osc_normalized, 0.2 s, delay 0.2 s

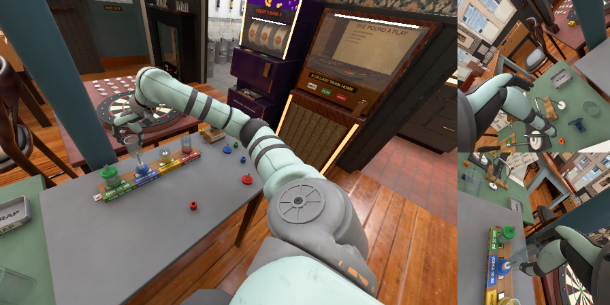R 567 -228 165, 0 0 -100, 79 61 0, 34, tips 13 16 104, 17 63 105, 3 63 105. L 516 205 284, 0 0 -100, -100 0 0, 81, tips 13 10 103, 18 -89 104, 3 -90 105. Base. Head -52 37. Camera 119 -69 514, 40 -63 -67, -78 -61 11

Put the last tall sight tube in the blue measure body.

[-0.001, 0.000, -0.102, 0.000, 0.000, 0.000, 0.52, -0.011, -0.001, 0.003, 0.000, 0.000, 0.000, 0.000, 0.000, 0.000, 0.000, 0.000, 0.000, 0.000, 0.000, 0.000, -1.00, 0.000, 0.000, 0.000, 0.000, 0.000, 0.000, 0.000, 0.000, 0.000, 0.000, 0.000, 0.000, 0.000, 0.000]
